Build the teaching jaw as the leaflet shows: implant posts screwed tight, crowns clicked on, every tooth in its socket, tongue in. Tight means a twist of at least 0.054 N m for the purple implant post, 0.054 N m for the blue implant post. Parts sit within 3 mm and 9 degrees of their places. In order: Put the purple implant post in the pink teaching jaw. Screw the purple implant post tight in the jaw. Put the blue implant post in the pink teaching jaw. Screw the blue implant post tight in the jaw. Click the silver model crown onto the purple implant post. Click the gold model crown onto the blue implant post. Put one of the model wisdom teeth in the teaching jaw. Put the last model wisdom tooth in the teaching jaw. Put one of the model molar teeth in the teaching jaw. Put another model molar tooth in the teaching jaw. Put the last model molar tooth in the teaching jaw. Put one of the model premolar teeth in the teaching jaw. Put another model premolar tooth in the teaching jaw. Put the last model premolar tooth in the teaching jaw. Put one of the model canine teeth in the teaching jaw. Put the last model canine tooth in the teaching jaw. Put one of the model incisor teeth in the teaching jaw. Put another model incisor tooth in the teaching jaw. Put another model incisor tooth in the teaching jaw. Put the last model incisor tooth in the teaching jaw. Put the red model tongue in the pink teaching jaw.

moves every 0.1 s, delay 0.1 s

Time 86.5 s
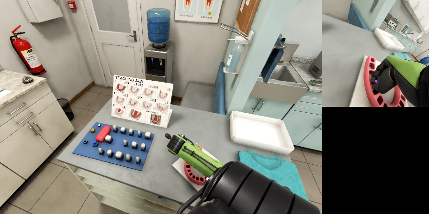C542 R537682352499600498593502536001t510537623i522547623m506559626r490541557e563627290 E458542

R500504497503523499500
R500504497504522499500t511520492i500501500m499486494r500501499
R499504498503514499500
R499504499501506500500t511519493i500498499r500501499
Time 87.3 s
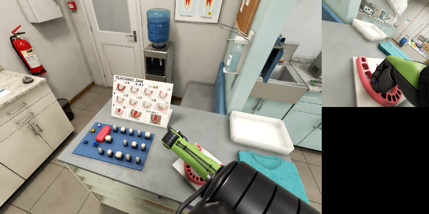C542 R537682352501600503600499503000t510537623i522546622m506559625r490543556e558629293 E458542

R501501500501500500500t500499500i500502500m500502500
R501498500t501497500i500504500m500503500
R501497500501500500500t501496500i500505501m500504501
Rt502493500i502513502m500507500r500499503
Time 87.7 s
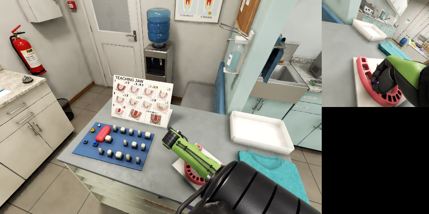C542 R537681352501600504600499503007t510534623i522549622m506562625r490543556e558628292 E458542

R500499498t503494501i502517503m500505500r500499505
Rt504496501i501516503r500499506
Ri500507502r500499506
Ri500501500r500499505
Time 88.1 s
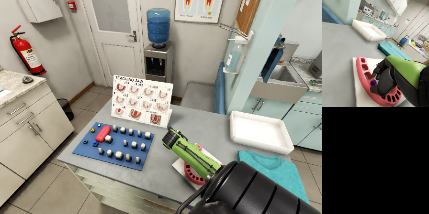C542 R538681352501600505600499503024t513528624i524567625m506567626r490542561e559628293 E458542

Rt501500500
Rr500499502
hold
hold
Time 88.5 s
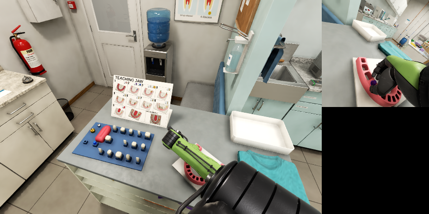C542 R537681352501600505600499503024t514528624i524566625m506567626r490540566e559628292 E458542

hold
R499500500
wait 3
Rt501502499m500499499
R499500499499499500500t501508498i499497499m500495498r500500499
R499500499499498500500t501501500i499500500m500499500r500501500
R500500500499495500500t501507498i500497499m500497499r500500499
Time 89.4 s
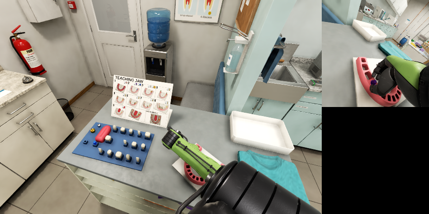C542 R537681352501600504600499503020t515531623i524565625m506565624r490540566e558629292 E458542

R501500500497481501500t501513496i500494499m500494498r500500497
R500500501495465502500t502517494i499492498m500492497r500500497
R501500500497457501500t499492503i500502502m500502502r500500502
R501500499500455501500t499495502i500505502m500502502r500500502
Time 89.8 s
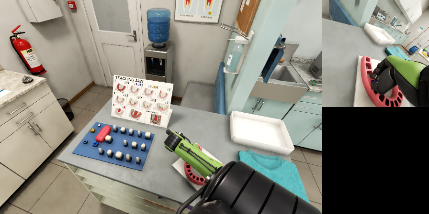C542 R537681352499600499595501531006t516539621i523559623m506560623r490540563e564627290 E458542

R501501499502454500500t499500500i500502500m500500501r500500499
R499501499502454499500t499496501i501501500m500502501r500500501
R498500499502455497500
R498500499502458495500t498495501m500502500
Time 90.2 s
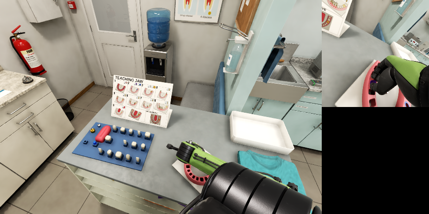C542 R537681352501600500547500588015t516532624i523563625m506562625r490540565e584615284 E458542

R499501499501474497500t499498500
R499500499501491499500
Rt500501500
R499500499500500500500
